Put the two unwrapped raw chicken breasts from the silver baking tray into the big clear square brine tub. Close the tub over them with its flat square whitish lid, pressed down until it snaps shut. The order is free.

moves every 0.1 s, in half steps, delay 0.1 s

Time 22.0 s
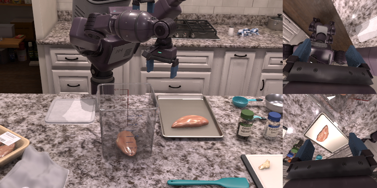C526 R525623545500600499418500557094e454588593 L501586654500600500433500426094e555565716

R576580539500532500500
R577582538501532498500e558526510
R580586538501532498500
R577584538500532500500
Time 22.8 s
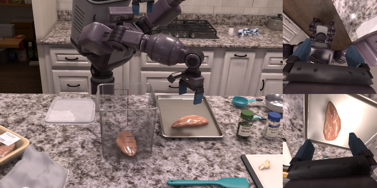C526 R559659563500600500454500589094e482605600 L501586654500600500433500426094e555565717

R568574530498528499500
R551554525498522499500
R536538518498514499500
R518520509
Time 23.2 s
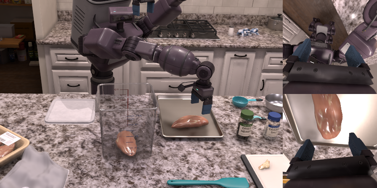C526 R571671568500600499469501595094e494617607 L501586654500600500433500426094e555565717

R506508502500502500500
hold
hold
R500528500
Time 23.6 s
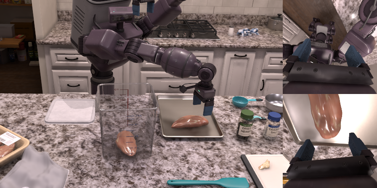C526 R572672569500600499470501595094e495619608 L501586654500600500433500426094e555565717

R498556499501500498500
R498568499503500500500
R500556497
R500544503
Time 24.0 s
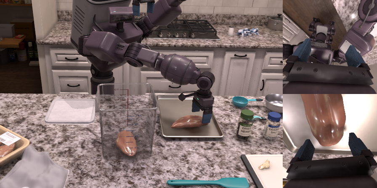C526 R572684568500600501470499596094e495623607 L501586654500600500433500426094e555565716

R500532503
R500518500
hold
hold
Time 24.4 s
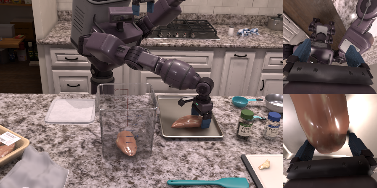C526 R572689568500600500470500596094e495628607 L501586654500600500433500426094e555565717

R500502500
R500502500500500500460
R500502500500500500460
R500502500500500500460
